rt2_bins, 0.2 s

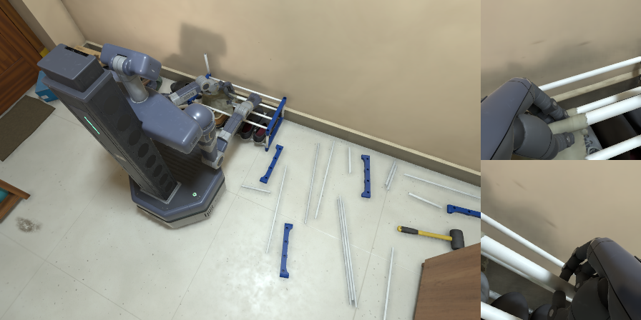R 592 -195 251, 40 4 -92, 92 -3 40, 2, tips 18 34 106, 19 57 107, 6 45 63, -10 43 56, -22 42 51. L 584 -54 255, 1 -50 -87, -100 -2 0, 2, tips 16 -36 125, 22 -57 128, 4 -49 124, -13 -47 122, -28 -49 109. Base. Camera -406 -697 1586, 40 26 -88, 46 -89 -5

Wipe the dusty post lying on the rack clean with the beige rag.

0 128 141 128 128 128 128 255 128 128 128 128 128 128 128 128 128 128 128 128 128 128 128 129 126 128 128 128 128 255 128 128 128 128 128 128 128 128 128 128 128 128 128 128 128 128 128 128
